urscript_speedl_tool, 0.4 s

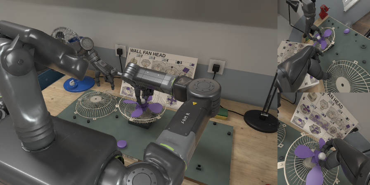R 14 566 792, 1 100 0, 51 -1 86, 31, tips 15 23 125, 24 69 125, 6 70 125, -10 43 56, -22 42 51. L -175 542 883, 0 100 -1, -91 1 42, 48, tips 15 -4 125, 14 -89 126, 6 -44 74, -10 -40 66, -22 -39 59. Base. Camera 714, 0 55 83, 100 1 0

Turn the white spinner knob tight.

speedl(in_tool([0.000, 0.000, 0.001, 0.01, 0.00, -1.80]), a=5) # right
rq_move(169) # right
set_thumb([-0.001, -0.003, 0.000]) # right
set_index([0.000, 0.004, 0.000]) # right
set_middle([0.000, 0.004, 0.000]) # right
set_ring([0.001, -0.001, 0.011]) # right
set_little([0.001, -0.005, 0.013]) # right
speedl(in_tool([0.000, 0.000, 0.000, 0.00, 0.00, 0.00]), a=5) # left
rq_move(129) # left
set_thumb([0.000, 0.000, 0.000]) # left
set_index([0.000, 0.000, 0.000]) # left
set_middle([0.000, 0.000, 0.000]) # left
set_ring([0.000, 0.000, 0.000]) # left
set_little([0.000, 0.000, 0.000]) # left
set_base([0.000, 0.000, 0.000])
